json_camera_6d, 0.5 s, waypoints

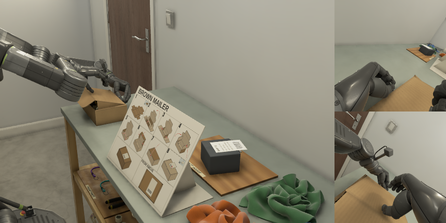R -324 -114 1831, 32 79 53, 80 -52 30, 50, tips 15 15 124, 21 81 125, 4 81 125, -12 82 122, -27 84 109. L -214 -58 1896, 11 87 -48, -99 6 -12, 0, tips 15 -42 123, 22 -51 126, 4 -50 125, -13 -51 122, -28 -53 109. Base. Camera 1571, -1 -92 -39
{"right": {"position": [-0.324, -0.114, 1.831], "rotation": [-0.511, -0.330, 0.794, 0.800, -0.521, 0.298], "gripper": 0.050, "thumb": [0.015, 0.015, 0.124], "index": [0.021, 0.081, 0.125], "middle": [0.004, 0.081, 0.125], "ring": [-0.012, 0.082, 0.122], "little": [-0.027, 0.084, 0.109]}, "left": {"position": [-0.214, -0.058, 1.896], "rotation": [0.074, -0.488, -0.870, -0.991, 0.062, -0.119], "gripper": 0.000, "thumb": [0.015, -0.042, 0.123], "index": [0.022, -0.051, 0.126], "middle": [0.004, -0.050, 0.125], "ring": [-0.013, -0.051, 0.122], "little": [-0.028, -0.053, 0.109]}, "base": [0.000, 0.000, 0.000]}

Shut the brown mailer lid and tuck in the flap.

{"right": {"position": [-0.324, -0.116, 1.830], "rotation": [-0.511, -0.330, 0.793, 0.799, -0.522, 0.298], "gripper": 0.059, "thumb": [0.015, 0.005, 0.124], "index": [0.021, 0.084, 0.125], "middle": [0.004, 0.083, 0.125], "ring": [-0.012, 0.084, 0.122], "little": [-0.027, 0.086, 0.109]}, "left": {"position": [-0.214, -0.058, 1.896], "rotation": [0.074, -0.488, -0.870, -0.991, 0.062, -0.119], "gripper": 0.000, "thumb": [0.016, -0.045, 0.123], "index": [0.021, -0.049, 0.125], "middle": [0.004, -0.049, 0.124], "ring": [-0.013, -0.051, 0.122], "little": [-0.028, -0.053, 0.109]}, "base": [0.000, 0.000, 0.000]}
